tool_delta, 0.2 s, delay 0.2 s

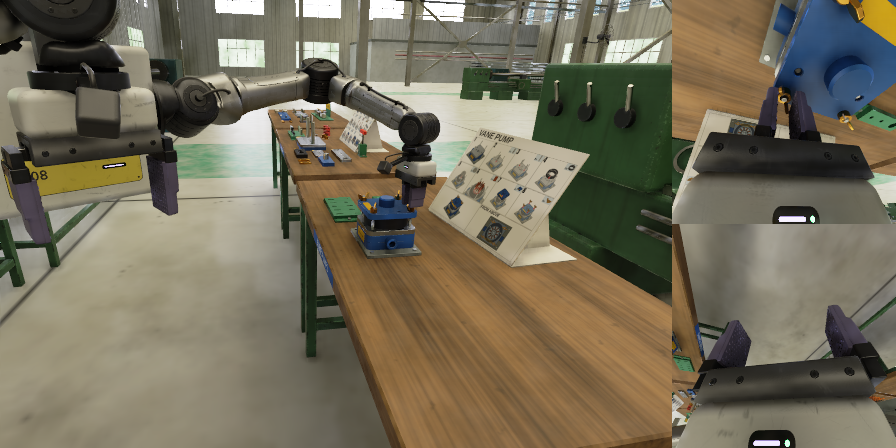R -203 126 350, 0 100 0, -72 0 -70, 94. L 195 305 968, 0 100 0, -41 0 91, 18. Camera 1256, 1 36 93, 100 -2 0

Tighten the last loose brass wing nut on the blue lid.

R500501500500500500500 L503500489500500478504
